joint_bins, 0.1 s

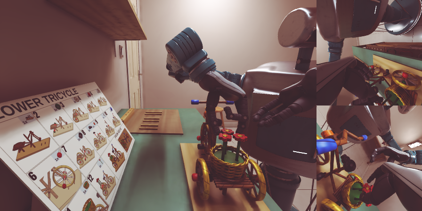R joints 126 32 -95 74 141 -80 -96, 577 -97 976, 26 23 -94, -67 74 -1, 21, tips 15 22 124, 15 72 125, 6 44 71. L joints 121 30 -82 104 121 -57 -99, 501 -38 989, 53 -53 -66, 83 49 27, 30, tips 15 -25 124, 21 -69 125, 4 -69 125. Torso joints 136. Base. Camera 923 10 1121, -69 -67 -25, -69 72 -1

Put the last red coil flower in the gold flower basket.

128 128 128 128 128 128 128 56 128 128 128 128 128 128 128 128 129 128 129 129 128 129 127 128 79 128 128 128 128 128 128 128 128 128 128 128 128 128
